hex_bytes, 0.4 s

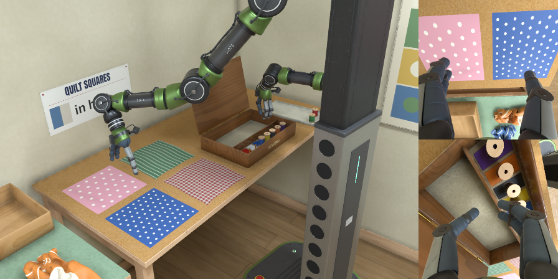R 234 840 1795, -1 100 -2, 40 -1 -92, 33, tips 0 -25 146, 12 25 147, -12 24 147. L -348 798 1307, 0 100 0, 67 0 -74, 126, tips 0 75 145, 12 -74 147, -12 -74 147. Base. Camera 965, -2 48 88, 100 4 0

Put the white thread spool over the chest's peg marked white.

A7042C7E2811807975BD8800800800800800800800800800800800800800800800000800800800800800800800800800800800800
